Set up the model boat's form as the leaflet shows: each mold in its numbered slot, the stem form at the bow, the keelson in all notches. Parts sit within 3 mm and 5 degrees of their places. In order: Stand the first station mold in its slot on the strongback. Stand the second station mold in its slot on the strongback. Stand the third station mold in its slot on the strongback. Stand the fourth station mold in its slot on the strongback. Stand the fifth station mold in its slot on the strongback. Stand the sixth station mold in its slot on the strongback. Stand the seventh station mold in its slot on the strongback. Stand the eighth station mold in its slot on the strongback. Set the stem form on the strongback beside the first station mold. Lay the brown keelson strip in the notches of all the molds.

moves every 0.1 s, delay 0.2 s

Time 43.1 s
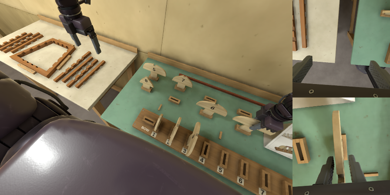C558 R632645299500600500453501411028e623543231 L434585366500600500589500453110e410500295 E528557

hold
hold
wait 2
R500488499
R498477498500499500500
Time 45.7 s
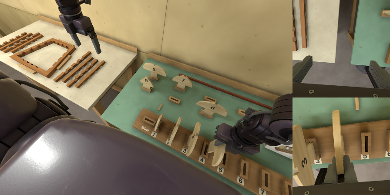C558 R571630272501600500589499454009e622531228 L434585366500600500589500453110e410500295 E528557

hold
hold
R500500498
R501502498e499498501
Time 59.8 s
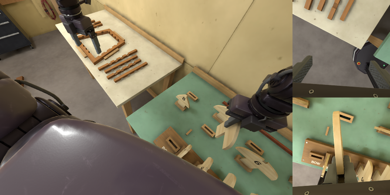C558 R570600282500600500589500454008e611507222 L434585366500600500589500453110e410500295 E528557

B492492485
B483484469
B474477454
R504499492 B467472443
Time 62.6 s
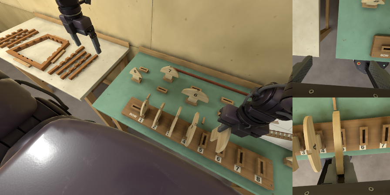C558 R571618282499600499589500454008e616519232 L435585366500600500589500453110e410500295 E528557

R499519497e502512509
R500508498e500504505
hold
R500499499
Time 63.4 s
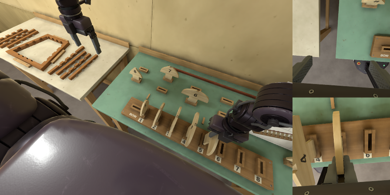C558 R571631282500600500589500454008e617525236 L434585366500600500589500453110e410500295 E528557

R500499500
hold
hold
hold
R501501498
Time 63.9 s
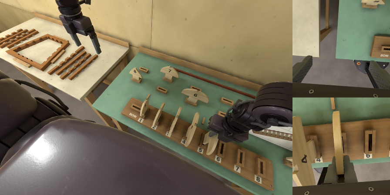C558 R571631282500600500589500454008e617525236 L434585366500600500589500453110e410500295 E528557

R502503498500499500500
R502504498
R501505498
R500505498
R500505498
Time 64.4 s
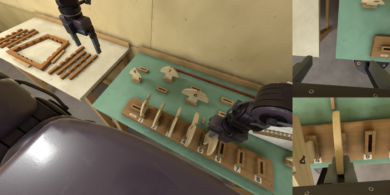C558 R571632282500600500589500455008e617526237 L434585366500600500589500453110e410500295 E528557

R501505499
R501505499
R500505499
R500505499
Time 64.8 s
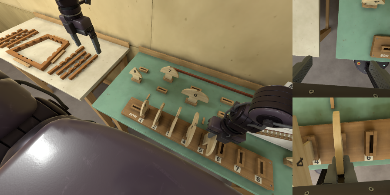C558 R571635282500600500589500455008e617528238 L434585366500600500589500453110e410500295 E528557

R501505499e503510501
R501505499e504512500
R501505498e503509500
hold
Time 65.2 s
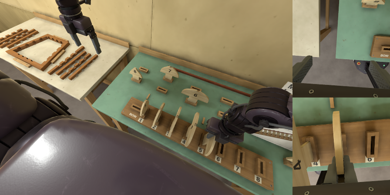C558 R571637282500600500589500455008e618531238 L434585366500600500589500453110e410500295 E528557

hold
hold
R501502499500500501531
R501501499
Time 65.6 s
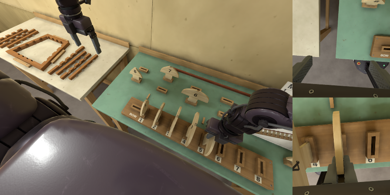C558 R572638282500600500589500455008e619532238 L435585366500600500589500453110e411500295 E528557

hold
hold
hold
hold
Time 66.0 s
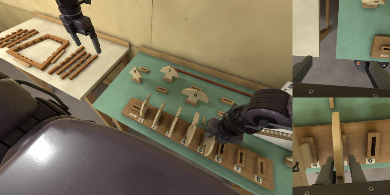C558 R572638282499600500589500455039e619532238 L434585366500600500589500453110e410500295 E528557

hold
hold
hold
R500486499
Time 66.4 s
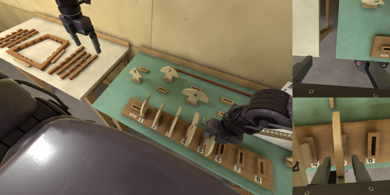C558 R572638282500600500589501455039e619532238 L434585366500600500589500453110e410500295 E528557

R500471500500501500500
R500462508500504500500
R499461518500509500500
R499474526500517500500
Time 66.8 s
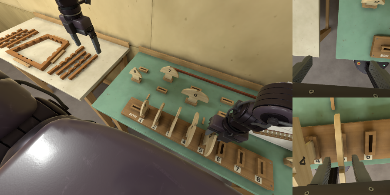C558 R571627284499600500588501452039e618527235 L434585366500600500589500453110e410500295 E528557

R500489531499524500500e488495522
R500498532499527500500e487499526
R500500532500527500500
R500501531501527500500
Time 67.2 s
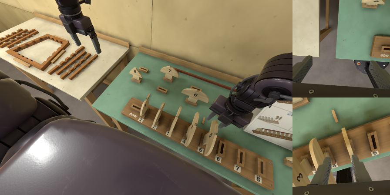C558 R571620297500600499567500426039e614524242 L434585366500600500589500453110e410500295 E528557

R500501529501527500500
R499501530500526499500
R499502531500526499500
R500504531501527500500
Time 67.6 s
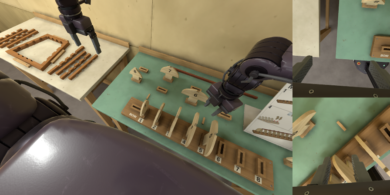C558 R570621313500600499526499404039e608527253 L434585366500600500589500453110e410500295 E528557

R500504531501527500500e483508522
R500504530500527500500e479505523
R500504530500526500500e476503523
R500504532501526500500e474506524
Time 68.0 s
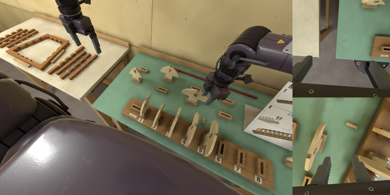C558 R570623328500600499484499401039e601530262 L434585366500600500588500453110e410500294 E528557

R500506532501524500500
R500509525501516500500
R500510517500508500500
R500506508
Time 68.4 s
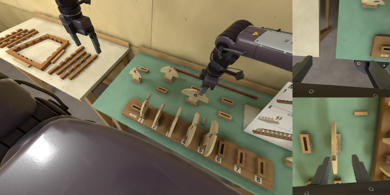C558 R570626340500600499457499410039e591535271 L435585366500600500589500453110e410500294 E528557

hold
R501499498501500500500
hold
hold
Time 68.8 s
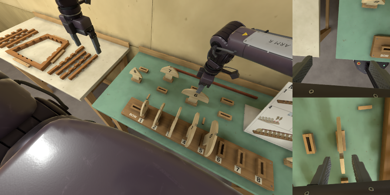C558 R570628342500600499454499411039e588536273 L435585366500600500589500453110e410500294 E528557

hold
R500510498501500499488
R499521498
R499529497
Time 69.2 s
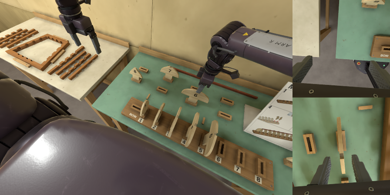C558 R570631342500600500454500411039e589537273 L435585366500600500589500453110e410500294 E528557

R500531498
R501527498
R501519498
R500509498
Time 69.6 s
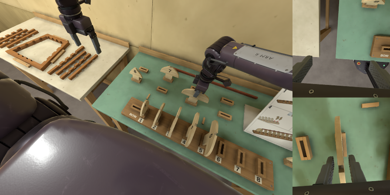C558 R570643342500600500454500411027e588545275 L435585366500600500589500453110e410500294 E528557

hold
hold
R500499498500500500472
hold
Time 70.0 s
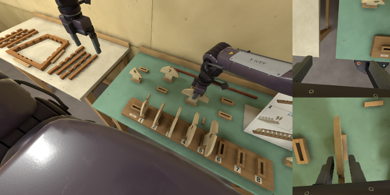C558 R570645342500600500454500411027e588547275 L435585366500600500589500453110e410500294 E528557

hold
hold
hold
hold
hold
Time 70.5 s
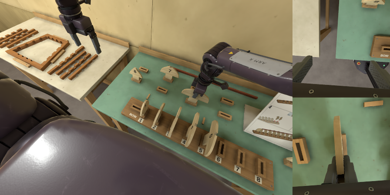C558 R570645342500600500454500411008e588547275 L435585366500600500589500453110e410500294 E528557

hold
R501488498
R501476498500499500500
R501465495500497500500
R502457490500494500500e506472491
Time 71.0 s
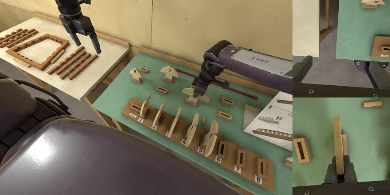C558 R570640342500600500455500411009e588544274 L435585366500600500589500453110e410500294 E528557

R505453480500487500500e512466484
R509454470500479500500e519466476
R511459463500475500500e522469471
R512465458499474500500
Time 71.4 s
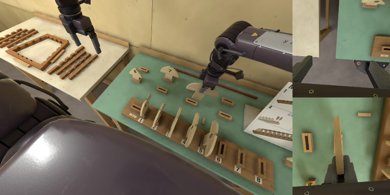C558 R572618333501600501478501402009e596529266 L435585366500600500589500453110e410500294 E528557

R513471454499474501500
R513476453499474501500e519477460
R513479451499474500500e514475458
R513482449499474500500e514481456
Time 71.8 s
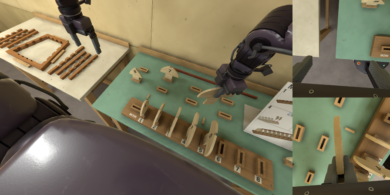C558 R577607316500600501513501401009e606518249 L434585366500600500589500453110e410500294 E528557

R514486448499474500500
R515492447499474500500
R516503447500474500500
R515514450500473500500
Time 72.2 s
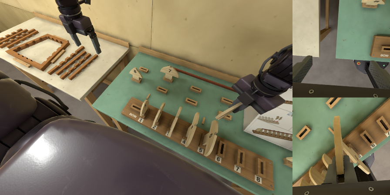C558 R584601291500600501555501417009e614513227 L434585366500600500589500453110e410500295 E528557

R512527458499473500500
R509539468499475500500
R506547479500479500500
R503549487500484500500e510525503
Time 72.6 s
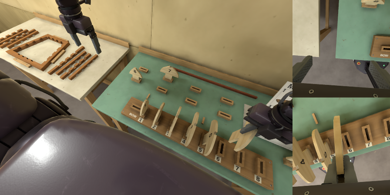C558 R589613276500600500581501441009e621521213 L434585367500600500589500453110e410500295 E528557

R501538493500492499500e508523508
R500524497500497499500e507520506
R500511498e503510504
hold
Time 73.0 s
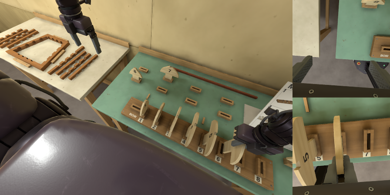C558 R590630272500600500589500455009e624532214 L434585366500600500589500453110e410500295 E528557

hold
hold
hold
R500502500501501500500
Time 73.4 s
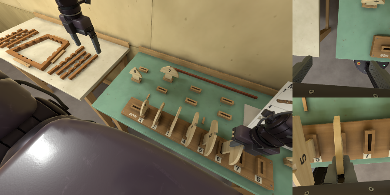C558 R590631272500600500589500455009e624532214 L434585366500600500589500453110e410500295 E528557

R500504499
R500505498
R500505499500500501500
R500505499e502508502
